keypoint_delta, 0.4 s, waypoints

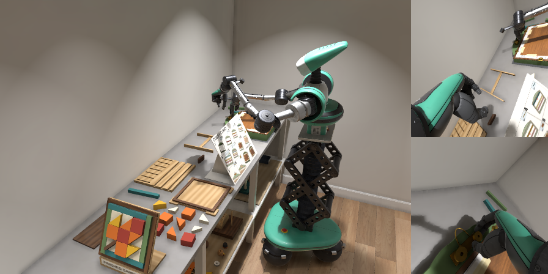R 209 1015 2518, 0 100 0, -1 0 100, 21, tips 15 29 124, 24 64 125, 6 65 125, -10 40 58, -22 41 52. L 93 740 1970, 0 100 0, 52 0 -86, 20, tips 15 -22 124, 15 -71 125, 6 -43 74, -10 -41 66, -21 -39 60. Base. Camera 1089, 0 43 90, 100 0 0

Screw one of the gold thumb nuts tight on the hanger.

R501501501535500511465501487t500498500i500502500m500502500r500500504l500499502 L501500500497499505501499497t500500500i500500500m500500500r500500499l500500500 B500500500
